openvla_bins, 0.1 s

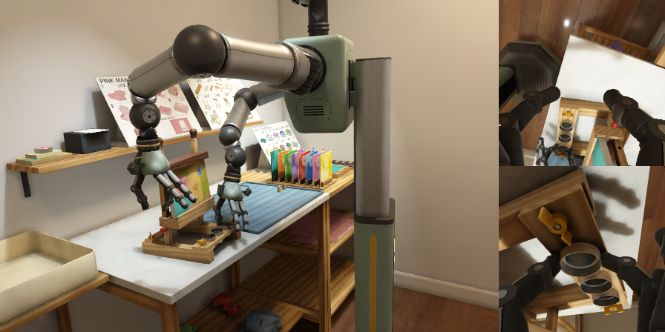R -83 199 1397, -15 99 -2, 73 10 -67, 36, tips 0 -29 145, 23 77 145, 0 25 146, -23 82 144. L -248 101 1058, 6 97 22, -94 -2 34, 44, tips 0 32 145, 23 -102 130, 0 -30 146, -23 -102 130. Base. Camera 560, -6 -98 -21

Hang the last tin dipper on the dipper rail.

128 128 128 128 128 128 43 128 123 129 128 128 128 128 134 130 128 128 128 128 128 128 128 128 128 88 128 128 128 128 128 128 128 128 128 128 128 128 128 128 128
